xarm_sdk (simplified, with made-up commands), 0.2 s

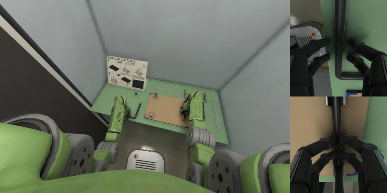R 507 -297 38, -1 -1 -100, -13 -99 1, 3, tips 18 -11 146, 18 8 146, -18 8 146, -18 -11 146. L 423 220 15, 0 0 -100, 99 -17 0, 34, tips 18 25 147, 18 -26 147, -18 -25 147, -18 25 147. Base. Camera 97 11 834, 56 7 -83, 12 -99 0
right.set_servo_cartesian([506.7, -297.1, 38.3, 179.4, 0.3, -7.3])
right.set_gripper_position(21)
right.move_thumb(18.4, -11.0, 146.0)
right.move_index(18.4, 8.1, 146.1)
right.move_middle(-18.4, 8.3, 146.3)
right.move_ring(-18.4, -11.2, 146.4)
left.set_servo_cartesian([422.8, 220.4, 15.2, 180.0, 0.0, 80.2])
left.set_gripper_position(230)
left.move_thumb(18.5, 24.5, 146.8)
left.move_index(18.4, -25.6, 146.5)
left.move_middle(-18.4, -25.2, 146.6)
left.move_ring(-18.4, 25.3, 146.8)
base.move(0.0, 0.0, 0.0)

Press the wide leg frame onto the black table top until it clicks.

right.set_servo_cartesian([500.9, -295.0, 18.8, 179.7, 1.1, -7.2])
right.set_gripper_position(0)
right.move_thumb(18.4, -6.1, 144.6)
right.move_index(18.4, -1.5, 143.0)
right.move_middle(-18.4, -2.3, 143.1)
right.move_ring(-18.4, 0.0, 143.5)
left.set_servo_cartesian([423.7, 219.0, 11.2, 180.0, -0.2, 80.2])
left.set_gripper_position(170)
left.move_thumb(18.4, 19.5, 146.8)
left.move_index(18.4, -20.6, 146.5)
left.move_middle(-18.4, -20.2, 146.6)
left.move_ring(-18.4, 20.3, 146.8)
base.move(0.1, 0.2, 0.0)
